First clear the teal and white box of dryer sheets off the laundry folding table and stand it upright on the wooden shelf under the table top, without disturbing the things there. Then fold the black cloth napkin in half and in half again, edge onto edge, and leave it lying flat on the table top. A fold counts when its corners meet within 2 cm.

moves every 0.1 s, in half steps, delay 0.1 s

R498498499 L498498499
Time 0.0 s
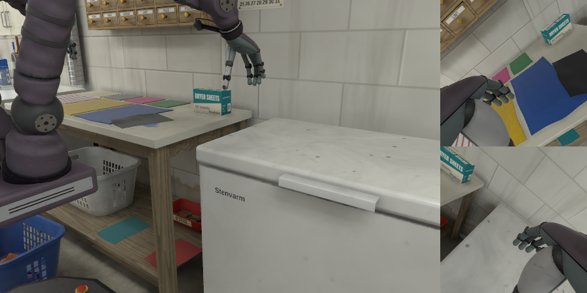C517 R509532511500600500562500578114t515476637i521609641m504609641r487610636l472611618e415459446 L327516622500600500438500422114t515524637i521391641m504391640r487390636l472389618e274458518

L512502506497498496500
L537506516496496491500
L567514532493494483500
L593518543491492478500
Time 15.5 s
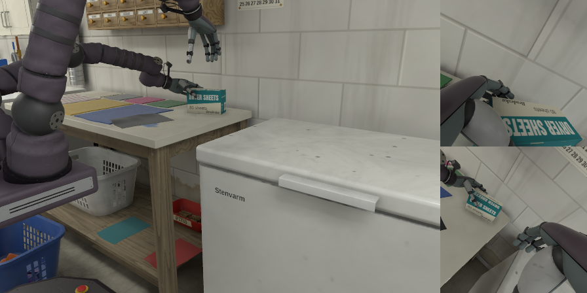C517 R477517562500600500548500588114t515475637i521609641m504609641r487610636l472611618e414458462 L470563662585547477474500403114t515525637i521391641m504391640r487390636l472389618e352512589

L496490498i500505500m500505500r500505500l500504502
L494486499
L494484499i500505500m500505500r500505500
Li500505500m500505500r500505500l500507501
Li500505500m500505500r500505500
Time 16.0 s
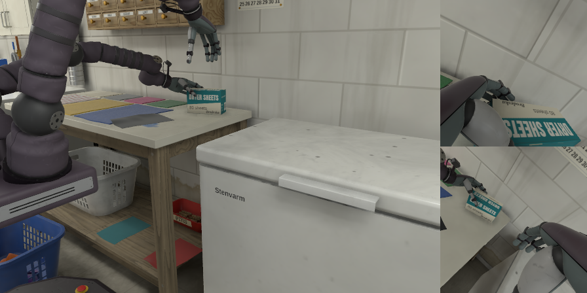C517 R477517562500600500548500588114t515475637i521609641m504609641r487610636l472611618e414458462 L469561663585547477474500403112t515525637i521398641m504397640r488397636l472395621e352511589

Li500505500m500505500r500505500l500505500
Li500505500m500505500r500505500l500504499
Li500505500m500505500r500505500l500504500
Li500505500m500505500r500505500l500505500
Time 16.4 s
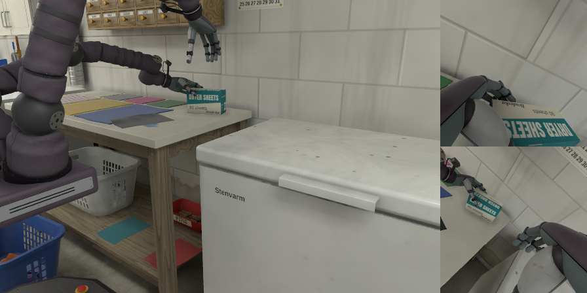C517 R477517562500600500548500588114t515475637i521609641m504609641r487610636l472611618e414458462 L469561663585547477474500403106t515525637i521404641m504403640r488403636l472403621e352510589

Li500505500m500505500r500505500l500505500
Li500505500m500505500r500505500l500505500
Li500505500m500505500r500505500l500505500
Li500505500m500505500r500505500l500505500
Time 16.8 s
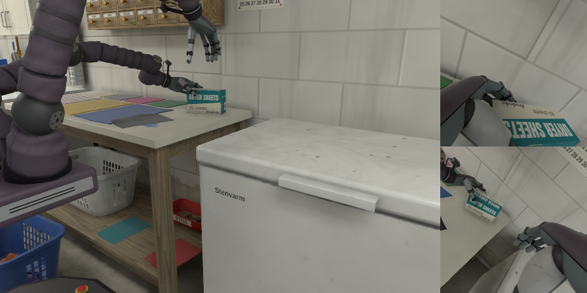C517 R477517562500600500548500588114t515475637i521609641m504609641r487610636l472611618e414458462 L469561663585547477474500403099t515525637i521411641m504411640r488410636l472410621e352510589

Li500505500m500505500r500505500l500505500
Li500505500m500505500r500505500l500505500
Li500505500m500505500r500505500l500505500
Li500505500m500505500r500505500l500505500
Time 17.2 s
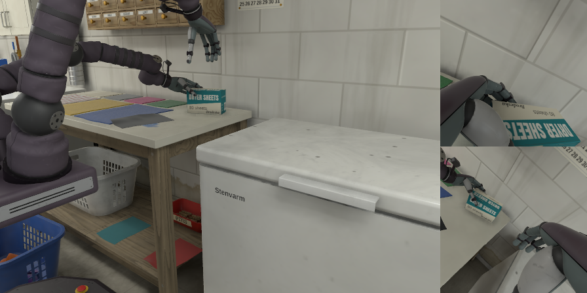C517 R477517562500600500548500588114t515475637i521609641m504609641r487610636l472611618e414458462 L469561663585547477474500403092t515525637i521417641m504417641r488417636l472417621e352510589

Li500505500m500505500r500505500l500505500
Li500505500m500505500r500505500l500505500
Li500505500m500505500r500505500l500505500
Lt500497501i500501500m500500499r500505500l500503500
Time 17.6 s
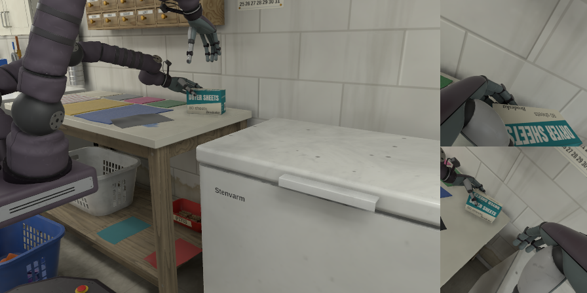C517 R477517562500600500548500588114t515475637i521609641m504609641r487610636l472611618e414458462 L469561663585547477474500403088t515525637i521422641m504422641r488422636l472422621e352510589

Lt500490503i500502499m500500499r500501500l501500500
Lt500484505i500506499m500502499r500501500l500501500
Lt500485505i500507499m500503500r500503499l500501500
Lt499485504i500512498m500508499
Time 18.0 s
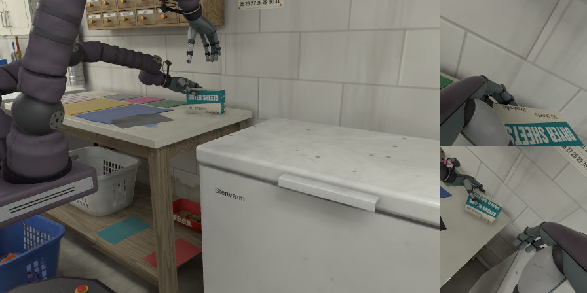C517 R477517562500600500548500588114t515475637i521609641m504609641r487610636l472611618e414458462 L469561662585547477474500403080t516518640i521424641m504423640r487423636l472423621e352510589

hold
hold
L494478495t498487504
L490454488
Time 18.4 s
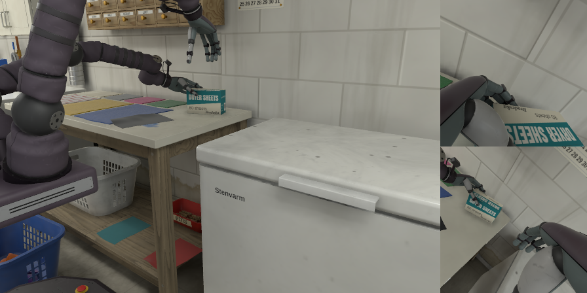C517 R477517562500600500548500588114t515475637i521609641m504609641r487610636l472611618e414458462 L469561663585547477474500403077t515516640i521424641m504424641r487423636l472422621e352510589

L480432477
L472428463
L467438459
L470452462
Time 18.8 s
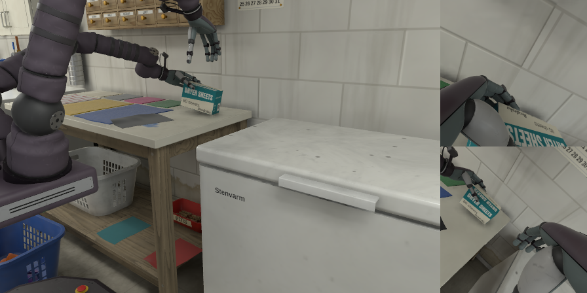C517 R477517562500600500548500588114t515475637i521609641m504609641r487610636l472611618e414458462 L465550658585547477474500403075t515517640i521427641m504426640r487424636l472421621e346498586

L480472474
L488486487t501489503i500508498m500505499r500504500
hold
hold
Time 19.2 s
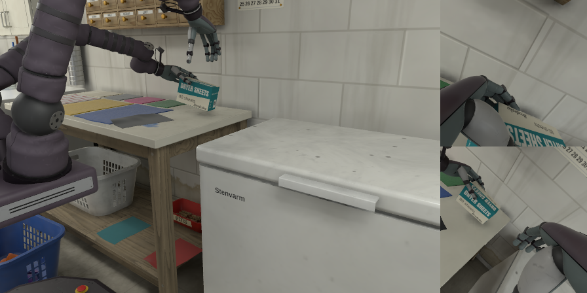C517 R477517562500600500548500588114t515475637i521609641m504609641r487610636l472611618e414458462 L463547655585547477474500403075t515517640i521427641m504426641r487424636l472422621e343494584

hold
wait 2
L496504496501496498500
L494512490500492496500
L490522484499486493500
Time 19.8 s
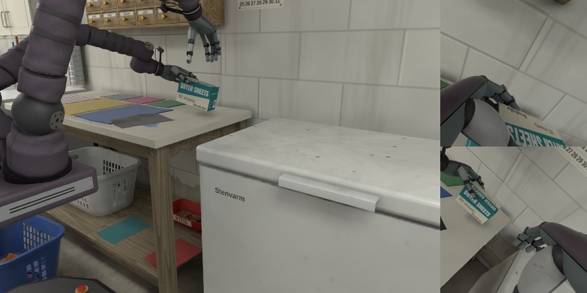C517 R477517562500600500548500588114t515475637i521609641m504609641r487610636l472611618e414458462 L463547655585547477474500403075t516517640i521427641m504426641r487425636l472422621e343494584

L488528480498482490500
L484534478497482487500t499490502i499508498r501504499l500503500
L483536480498484486500
L484536483497488483500
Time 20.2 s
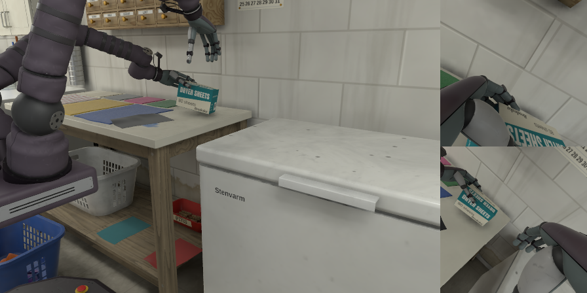C517 R477517562500600500548500588114t515475637i521609641m504609641r487610636l472611618e414458462 L461551652589542485483501401074t516516640i521427640m504426641r487425636l472422621e340492585

L486530488498492481500
L488524492498496481500
L491518495500498482500
L494514499500500487500
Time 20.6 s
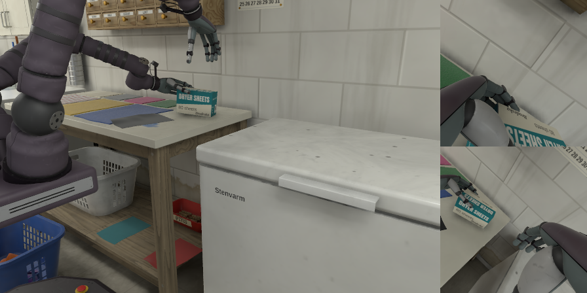C517 R477517562500600500548500588114t515475637i521609641m504609641r487610636l472611618e414458462 L459557651594533490490501401073t515515640i520428640m504427640r488426636l472423621e333498592

L494512499501500489500i500506499l501503500
hold
L496502498500500496500
L499498497
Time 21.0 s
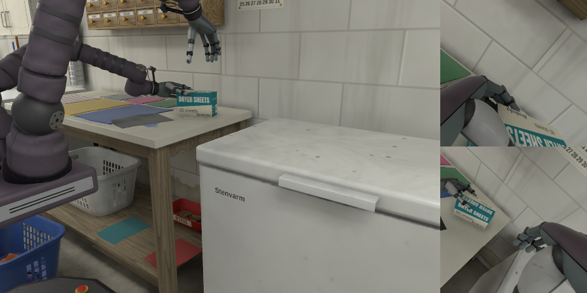C517 R477517562500600500548500588114t515475637i521609641m504609641r487610636l472611618e414458462 L458559651596527491490502401073t516515640i521428640m504427640r488426636l473424621e329505597

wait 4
Lt498492503l500503500
hold
hold
hold
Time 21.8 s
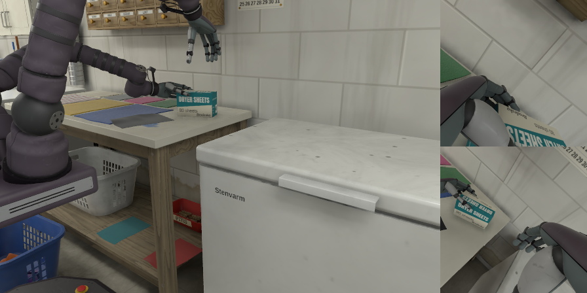C517 R477517562500600500548500588114t515475637i521609641m504609641r487610636l472611618e414458462 L458559651596526491490502401075t516517640i521428641m504427641r488426636l473423621e328505597

L499500497t499495501i500503499m500502499r500501500l500501500
Lt500499500i500501500m500501500r500501500l500501500
Lt500502499i500498500m500498500r500498500l500498500
Lt500504499i500496500m500496500r500496500l500495500
Lt499506498i500483500m500486500r500486500l500485501
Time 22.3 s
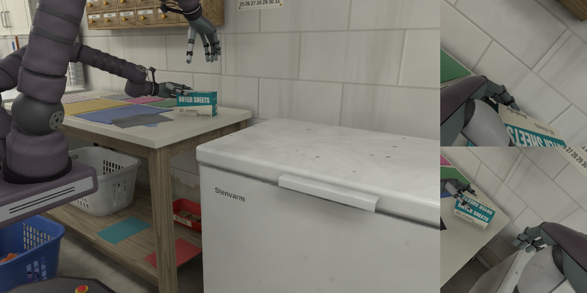C517 R477517562500600500548500588114t515475637i521609641m504609641r487610636l472611618e414458462 L458559651596526491490502401078t517519639i521426641m504425641r488424636l472422621e328505597

Lt499506498i500469500m500475501r500473499l500471499
Lt499504498i500475500m500476500r500476499l500477498
Lt499501499m500485499
Lt499500500r500496500
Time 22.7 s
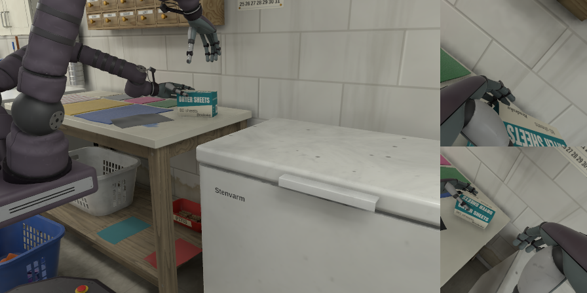C517 R477517562500600500548500588114t515475637i521609641m504609641r487610636l472611618e414458462 L458559650596526491490502401113t516525637i521396641m504399641r488397636l472393620e328505597

hold
hold
hold
L501496498501502507500
L506494496503504520500t501499501
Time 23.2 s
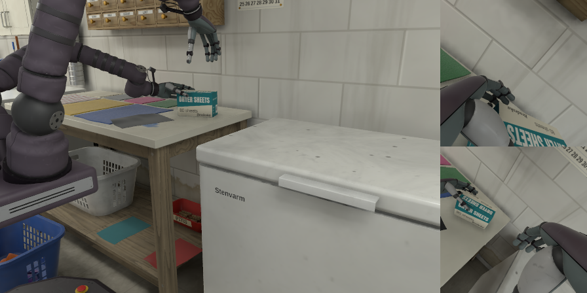C517 R477517562500600500548500588114t515475637i521609641m504609641r487610636l472611618e414458462 L458559650596526491490502401114t515525637i521395641m504396640r488395636l473394621e328505597

L512492495505508530500t500498501
L516490495506510537500
L516490495506510541500t500497501
L516486495508510542500t500497501
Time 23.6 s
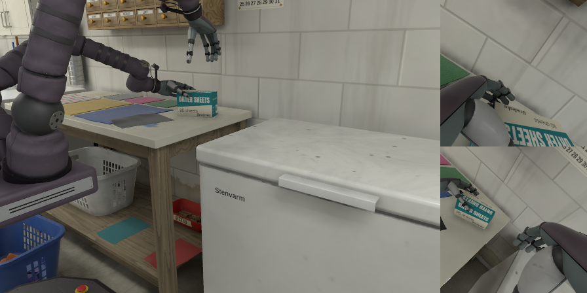C517 R477517562500600500548500588114t515475637i521609641m504609641r487610636l472611618e414458462 L460560650591540488486502401113t515524638i521395641m504396640r488395636l473394621e336498590

L517484493509510540500
L518486491509510540500
L519496489509510540500
L521506486509508540500
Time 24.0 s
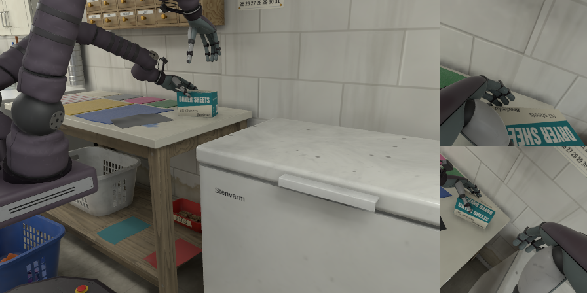C517 R477517562500600500548500588114t515475637i521609641m504609641r487610636l472611618e414458462 L463560648576563483478501403110t515521639i521395641m504396640r488395636l473394621e358490570

L519514485510508539500
R498498499 L520518483508508538500
L516514486507506530500
Ll500498499
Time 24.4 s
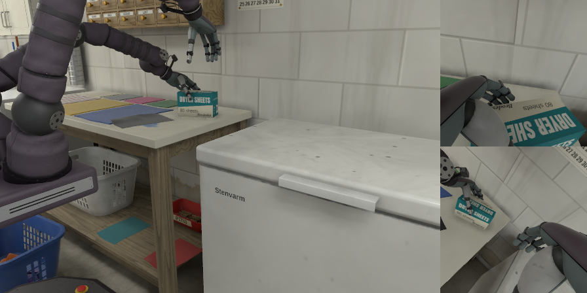C517 R477517562500600500548500588114t515475637i521609641m504609641r487610636l472611618e414458462 L466563646561577483473501404110t515521639i521395641m504396640r488395636l472394621e367494563

hold
Ll500498499
hold
hold
hold
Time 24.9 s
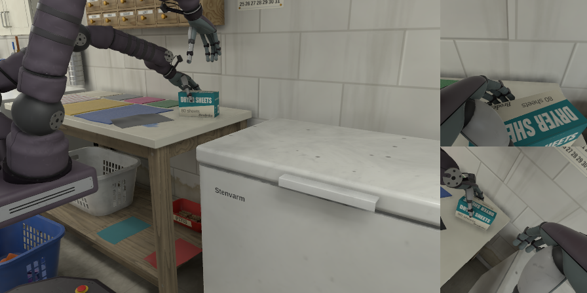C517 R477517562500600500548500588114t515475637i521609641m504609641r487610636l472611618e414458462 L467564645555582484471500404110t515521639i521395641m504396640r488395636l472392620e371496560

Ll500501500
L496500500
Ll500499500
L496498500l500497499
Ll500496498
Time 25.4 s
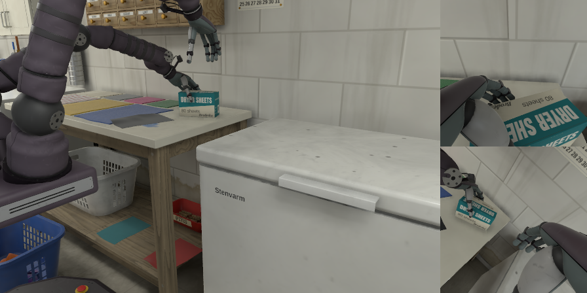C517 R477517562500600500548500588114t515475637i521609641m504609641r487610636l472611618e414458462 L467564645555582484471500404110t515521639i521395641m504396640r488395636l473394621e371496561

Ll500499500
hold
hold
L507496490
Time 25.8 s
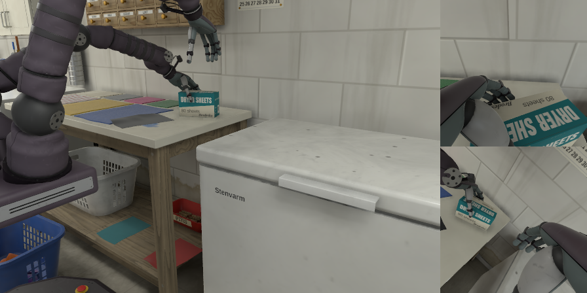C517 R477517562500600500548500588114t515475637i521609641m504609641r487610636l472611618e414458462 L466564645555582484471500404110t515521639i521395641m504396640r488395636l472393620e371496561

L514496482
L514496482
L508496488
hold
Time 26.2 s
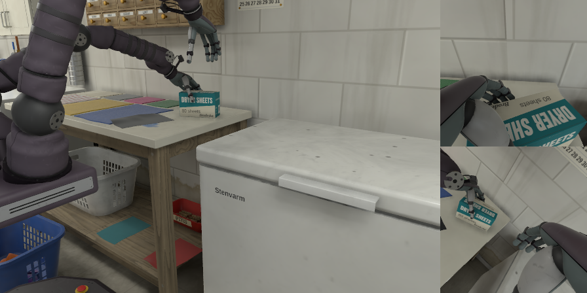C517 R477517562500600500548500588114t515475637i521609641m504609641r487610636l472611618e414458462 L468564643555582484471500404110t515521639i521395641m504396640r488395636l472392620e372496559

hold
hold
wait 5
Lt500492501i500504500m500505500r500505500l500507501
hold
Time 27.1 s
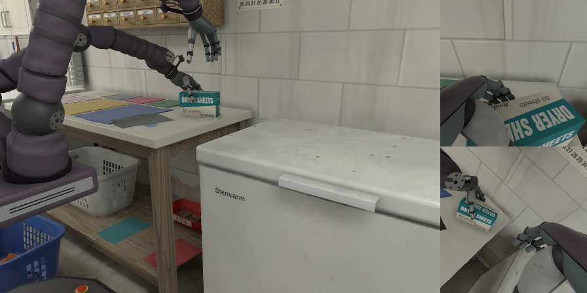C517 R477517562500600500548500588114t515475637i521609641m504609641r487610636l472611618e414458462 L469564643555582484471500404110t515520639i521396641m504396640r488395636l472393620e372497559

Lt500494500i500504500m500505500r500505500l500505500
Lt500495500i500504500m500505500r500505500l500504500
Lt500495500i500504500m500505500r500505500l500504500
L499498497t500495500i500504500m500505500r500505500l500504500
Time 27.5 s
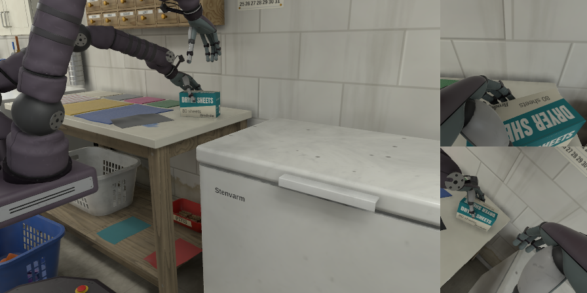C517 R477517562500600500548500588114t515475637i521609641m504609641r487610636l472611618e414458462 L469564643555582484471500404093t515510640i521402641m504403640r488403636l473402621e372497559

Lt500495500i500504500m500505500r500505500l500504500
Lt500495500i500504500m500505500r500505500l500504500
Lt500495500i500504500m500505500r500505500l500504500
Lt499500500i500504500m500505500r500505500l500504500
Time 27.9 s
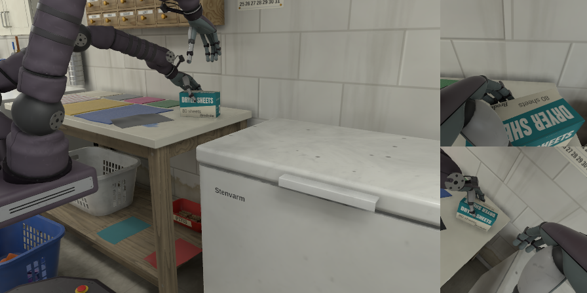C517 R477517562500600500548500588114t515475637i521609641m504609641r487610636l472611618e414458462 L469564642555582484471500404082t515504640i521406641m504409640r488409636l473407621e372497559

Lt500501500i500504500m500505500r500505500l500504500
Li500504500m500505500r500505500l500504500
Li501505500m500505500r500505500l500504500
Li501505500m500499500r500505500l500504500
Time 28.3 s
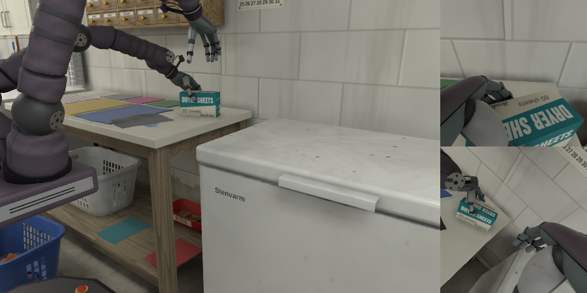C517 R477517562500600500548500588114t515475637i521609641m504609641r487610636l472611618e414458462 L469564642555582484471500404076t515504640i520411641m504415641r488415636l473412621e372497559

Li500505500m500498500r500505500l500504500
Li500505500r500499500l500504500
Li500505500r500499500l500504500
Lt500497501i500501500m500501500r500501500l500501500
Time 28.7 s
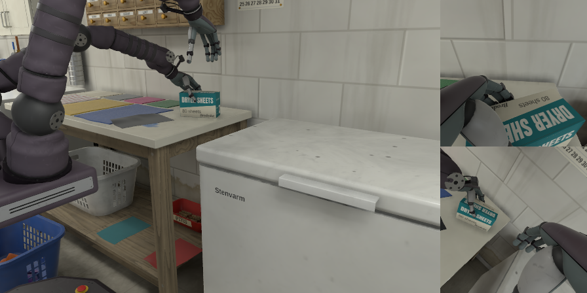C517 R477517562500600500548500588114t515475637i521609641m504609641r487610636l472611618e414458462 L469564642555582484471500404074t515505640i521417641m504415641r488419636l473418621e372497559

Lt500490501i499503500m500503500r500501500
Lt500484501i499506499m500504500r500502500
Lt500484500i500508498m500503499
Lt500485500i500510498m500504499r500503500l500502500
hold
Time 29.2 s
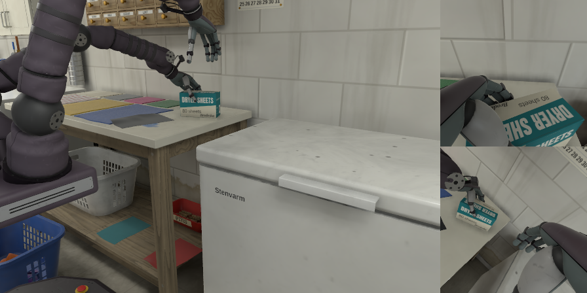C517 R477517562500600500548500588114t515475637i521609641m504609641r487610636l472611618e414458462 L469564642555582484471500404069t515502640i521418640m504418640r487419636l473420621e372497559

hold
L495470497t500485500l500500499
L491442495498500499500
L476414490
L460412486498496499500r500503499l500502501
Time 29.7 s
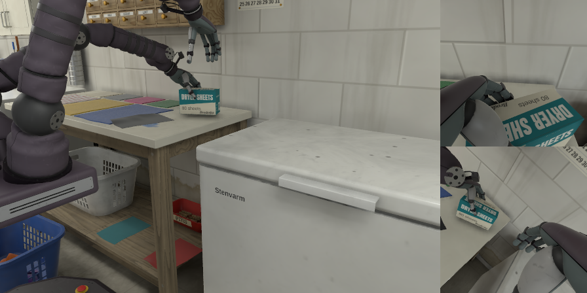C517 R477517562500600500548500588114t515475637i521609641m504609641r487610636l472611618e414458462 L468557642555582483472500404069t516502640i521418640m504418640r487419636l473419620e370493558

L445432481500482500500
L430460478500464500500
L404484469500448500500
L373494463500436500500
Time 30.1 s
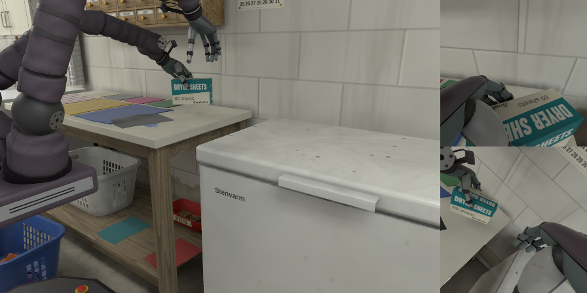C517 R477517562500600500548500588114t515475637i521609641m504609641r487610636l472611618e414458462 L459549639557582490484499401069t516502640i521418640m504418640r487419636l472420621e368485550

L352498461500430500500
L344498459500428500500
L344498459502428501500
L344496459502428501500
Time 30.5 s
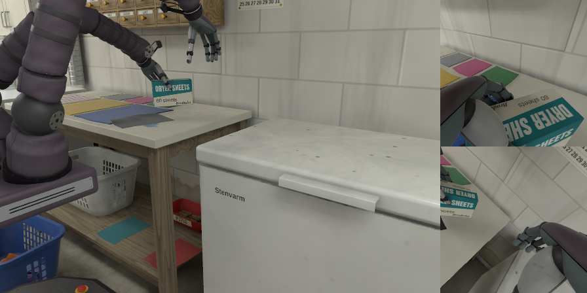C517 R477517562500600500548500588114t515475637i521609641m504609641r487610636l472611618e414458462 L432550633555582515529499404069t516502640i521418640m504418640r487419636l472420621e372482517

L344496459502428501500
L346498458500428500500
L348500459500428500500
L348502459502428501500t499486500i500510499l500500499
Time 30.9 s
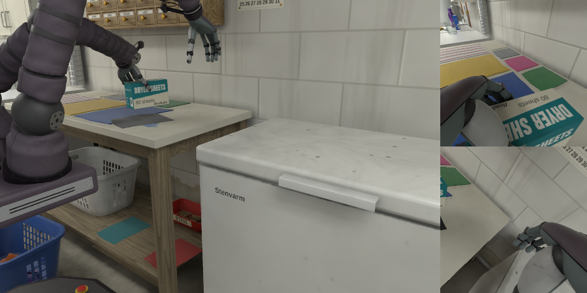C517 R477517562500600500548500588114t515475637i521609641m504609641r487610636l472611618e414458462 L405550628544582537565499424069t516502640i521418640m504418640r487419636l472420621e377493497

L350502460501426503500
L350504460499426502500
L349504462499428502500
L349504462500428500500
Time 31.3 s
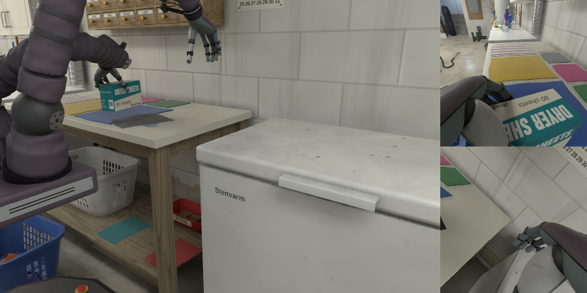C517 R477517562500600500548500588114t515475637i521609641m504609641r487610636l472611618e414458462 L382550623527582550588499453069t515502640i521418640m504418640r487419636l472419620e381502490

L351504463499428502500
L350504464499428502500
L352504465499428502500
L349504466499428502500
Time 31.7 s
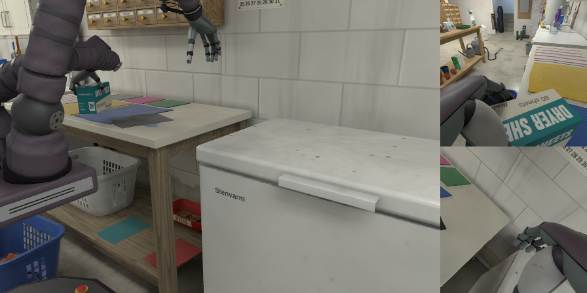C517 R477517562500600500548500588114t515475637i521609641m504609641r487610636l472611618e414458462 L356551617505582557600499493069t515502640i521418640m504418640r487419636l472419620e384510490

L351504467501428503500
L351506467499426502500
L362508468499428502500
L374518470500434500500
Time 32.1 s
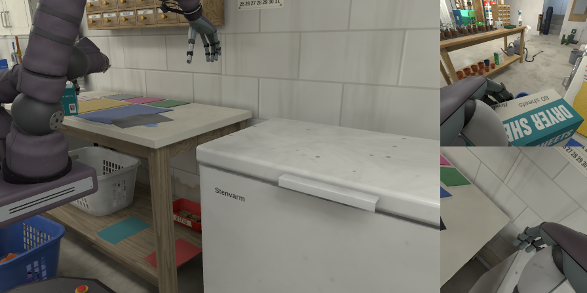C517 R477517562500600500548500588114t515475637i521609641m504609641r487610636l472611618e414458462 L330552611480582553594500535069t515502640i521418640m504418640r487419636l472419620e389514500

L403552466500462500500
L431592463500496500500
L467628459500524500500
L496646460502542501500
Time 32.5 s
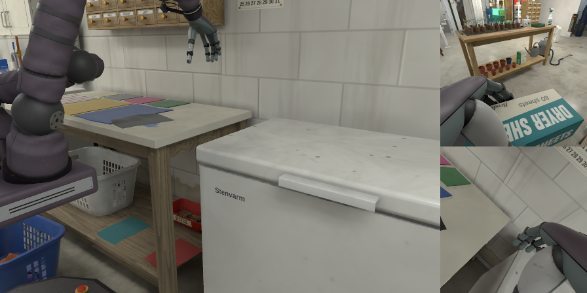C517 R477517562500600500548500588114t515475637i521609641m504609641r487610636l472611618e414458462 L313566605472583549586499550069t515502640i521418640m504418640r487419636l472419620e392520507

L514656460502550501500
L518658460500552500500
L520658461500552500500
L519656463498552499500
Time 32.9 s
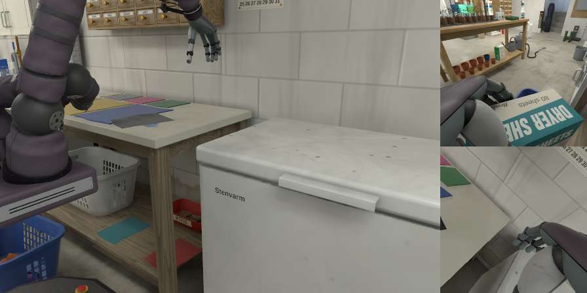C517 R477517562500600500548500588114t515475637i521609641m504609641r487610636l472611618e414458462 L317594599488582556597499522069t515502640i521418640m504418640r487419636l472419620e391528494

L524656470500556500500
L535652480498558499500
L555644494500560500500
L573632510498560499500
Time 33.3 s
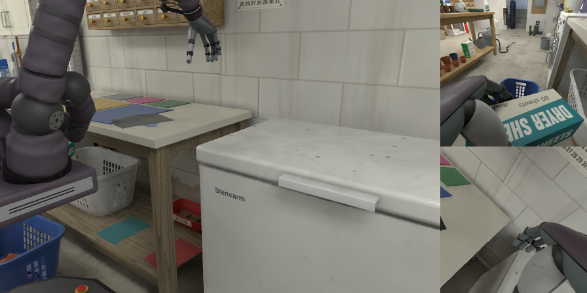C517 R477517562500600500548500588114t515475637i521609641m504609641r487610636l472611618e414458462 L322617595504582557600500493069t515502640i521418640m504418640r487419636l472419620e391532493

L586616525500560500500t499486500r501503500l500502501
L586598534500556500500
L573574533501546498500
L556552526499534497500
